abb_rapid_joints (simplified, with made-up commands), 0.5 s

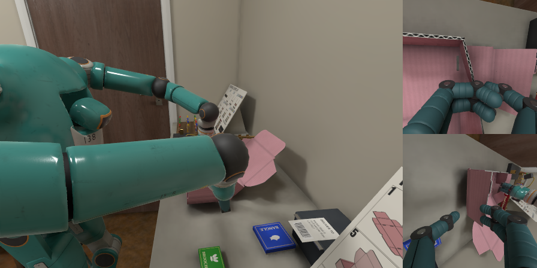R joints 61 69 -59 88 123 -57 -79, 507 -202 120, 8 70 -71, -12 72 69, 36, tips 0 -27 145, 12 26 146, -12 26 146. L joints 80 32 -76 73 82 -92 -33, 483 120 22, -15 18 -97, 1 98 18, 0, tips 0 31 129, 12 23 91, -12 21 94. Torso joints 482. Base. Camera 430 -646 425, 8 94 -33, 100 -9 -2
T_ROB_R: MoveAbsJ [61.3,68.6,-58.7,87.6,123.5,-57.4,-79.1], v10, fine, tool0;
T_ROB_R: g_MoveTo 36.1;
T_ROB_R: Set_thumb [0.0,-27.3,145.2];
T_ROB_R: Set_index [11.5,25.8,146.2];
T_ROB_R: Set_middle [-11.5,26.1,146.4];
T_ROB_L: MoveAbsJ [79.7,32.4,-76.3,73.0,81.5,-91.8,-33.1], v10, fine, tool0;
T_ROB_L: g_MoveTo 0.0;
T_ROB_L: Set_thumb [0.0,31.2,129.4];
T_ROB_L: Set_index [11.5,23.4,91.1];
T_ROB_L: Set_middle [-11.5,21.2,93.6];
Set_torso [481.8];
Set_base [0.0,0.0,0.0];

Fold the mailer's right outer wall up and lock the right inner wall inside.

T_ROB_R: MoveAbsJ [81.5,65.4,-68.1,98.7,102.7,-64.7,-47.5], v200, fine, tool0;
T_ROB_R: g_MoveTo 35.9;
T_ROB_R: Set_index [11.5,25.9,146.0];
T_ROB_R: Set_middle [-11.5,26.5,146.8];
T_ROB_L: MoveAbsJ [79.3,32.4,-76.6,73.2,81.1,-91.3,-32.8], v10, fine, tool0;
T_ROB_L: Set_thumb [0.0,30.8,129.7];
T_ROB_L: Set_index [11.5,20.7,98.1];
T_ROB_L: Set_middle [-11.5,21.2,93.9];
